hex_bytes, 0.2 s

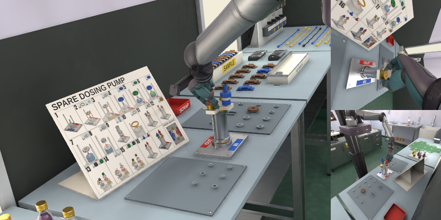R 86 406 1174, 44 87 22, -45 1 89, 14, tips 9 28 123, 15 68 125, 7 45 62, -10 43 56, -22 42 50. Base. Camera 1369, -4 32 95, 99 13 0

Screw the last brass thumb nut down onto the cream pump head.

7E87FA81060F7DF494D8180080080080C808803800800800800800800800800800804803800
